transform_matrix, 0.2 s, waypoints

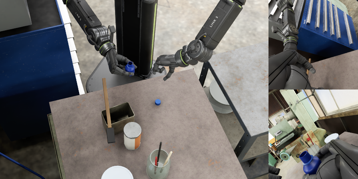R 439 259 307, -15 95 -27, 99 16 0, 12, tips 13 21 104, 14 53 105, 5 39 51, -9 36 47, -19 35 42. L 390 354 280, 38 -13 -92, 11 99 -9, 21, tips 13 -16 104, 13 -62 105, 5 -37 62, -8 -34 55, -18 -33 50. Camera 1146 614 1349, -50 -25 -83, -45 89 1
right matrix: -0.045 0.987 -0.151 0.439 0.270 0.158 0.950 0.259 0.962 0.002 -0.273 0.307; gripper: 0.012; thumb: 0.013 0.021 0.104; index: 0.014 0.053 0.105; middle: 0.005 0.039 0.051; ring: -0.009 0.036 0.047; little: -0.019 0.035 0.042
left matrix: -0.919 0.109 0.379 0.390 0.065 0.990 -0.128 0.354 -0.390 -0.093 -0.916 0.280; gripper: 0.021; thumb: 0.013 -0.016 0.104; index: 0.013 -0.062 0.105; middle: 0.005 -0.037 0.062; ring: -0.008 -0.034 0.055; little: -0.018 -0.033 0.050

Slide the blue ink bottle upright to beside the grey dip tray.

right matrix: -0.045 0.988 -0.150 0.439 0.270 0.157 0.950 0.259 0.962 0.002 -0.274 0.308; gripper: 0.000; thumb: 0.013 0.037 0.100; index: 0.015 0.044 0.102; middle: 0.005 0.038 0.053; little: -0.018 0.035 0.042
left matrix: -0.830 0.243 0.502 0.387 0.165 0.967 -0.196 0.341 -0.533 -0.081 -0.842 0.328; thumb: 0.013 -0.015 0.104
